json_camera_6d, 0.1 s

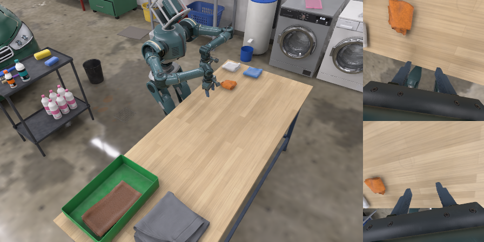R 202 -202 1869, 17 58 80, -56 72 -41, 58. L 196 -372 2044, 16 59 79, -58 71 -41, 58. Base. Camera 1350, -4 -72 -69
{"right": {"position": [0.202, -0.202, 1.869], "rotation": [0.811, 0.377, -0.448, -0.560, 0.722, -0.407], "gripper": 0.058}, "left": {"position": [0.196, -0.372, 2.044], "rotation": [0.801, 0.393, -0.451, -0.577, 0.709, -0.406], "gripper": 0.058}, "base": [0.000, 0.000, 0.000]}

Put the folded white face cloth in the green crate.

{"right": {"position": [0.202, -0.202, 1.869], "rotation": [0.811, 0.377, -0.447, -0.560, 0.722, -0.407], "gripper": 0.058}, "left": {"position": [0.196, -0.372, 2.044], "rotation": [0.801, 0.394, -0.450, -0.577, 0.709, -0.406], "gripper": 0.058}, "base": [0.000, 0.032, 0.000]}
